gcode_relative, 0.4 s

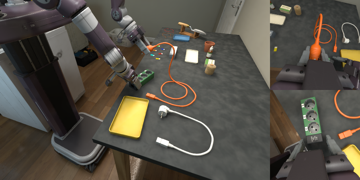R 477 89 902, 13 48 -87, 96 -28 -1, 76. L 503 222 1033, 69 5 -72, 7 -100 0, 36. Camera 745 -439 1362, -33 68 -65, 90 43 0

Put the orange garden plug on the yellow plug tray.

T1 G91 G1 X-7.0 Y-55.6 Z49.2 A-1.5 B1.8 C-5.1 S87.6
T2 G91 G1 X-9.3 Y-0.4 Z-2.3 A-1.3 B15.2 C0.1 S0.0
